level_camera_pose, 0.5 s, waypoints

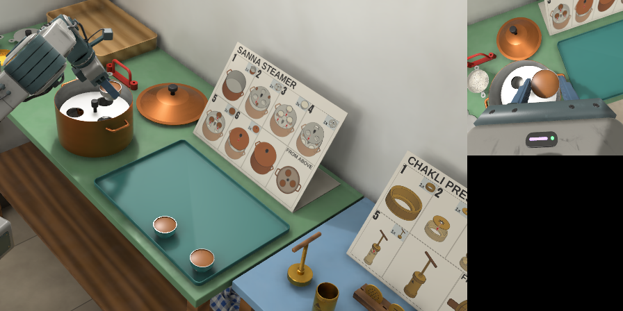R -248 1065 1547, 47 85 25, 46 1 -89, 56. Camera 1271, 5 64 77, 100 -8 0
R438766637547585525546501411056

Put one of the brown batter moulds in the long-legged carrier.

R430778661538585537568501427046
